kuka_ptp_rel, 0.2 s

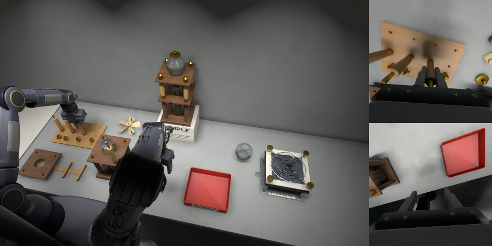R joints 15 3 14 124 -26 55 26, 328 -259 1051, 0 0 -100, -21 -98 0, 70. L joints 3 56 -12 73 -14 49 9, 578 288 881, 0 0 -100, 16 -99 0, 21. Torso joints 586. Base. Camera -116 -468 1887, 63 15 -77, 21 -98 -2

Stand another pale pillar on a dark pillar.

L: PTP_REL {A1 -0.65, A2 -1.83, A3 -0.01, A4 0.27, A5 0.04, A6 1.66, A7 -0.01}
L: GRIP(1.1)
